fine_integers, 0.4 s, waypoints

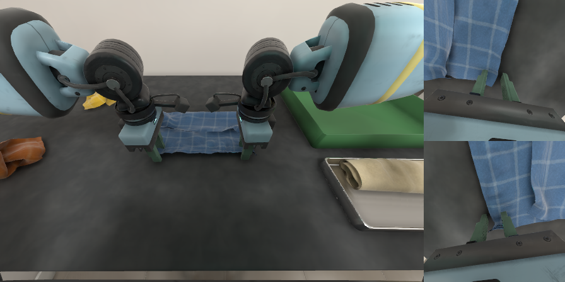R 481 -86 13, 0 -1 -100, 100 3 0, 29. L 475 142 13, 1 -1 -100, -100 0 -1, 30. Base. Head 0 49. Camera 249 0 313, 66 0 -75, 0 -100 0
48131,-8553,1331,21878,22456,-53,2944,47498,14166,1341,-22249,22171,-254,3011,0,0,0,17,8497

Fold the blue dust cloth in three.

48173,-8599,1090,21935,22529,-9,2440,47531,14173,1157,-22264,22195,-219,2578,-12,-11,-2,16,8470
